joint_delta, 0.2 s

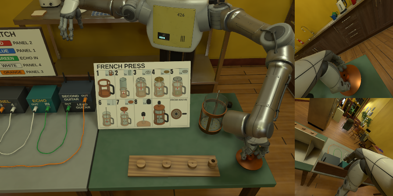R joints -9 89 51 123 -86 94 -150, 382 -412 325, 0 0 -100, 100 0 0, 104, tips 9 -10 133, 25 112 135, 7 113 135, -11 113 131. L joints 91 55 -116 62 -84 90 -39, 645 441 41, 0 0 -100, 51 -86 0, 42, tips 14 -22 134, 25 -80 135, 7 -79 135, -11 -44 72. Torso joints 666. Base. Camera 1242 217 803, -71 -23 -67, -30 95 -2

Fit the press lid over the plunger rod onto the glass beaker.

L499501500501499499501499t500499500i500500500m500501500r500500500 B500500500
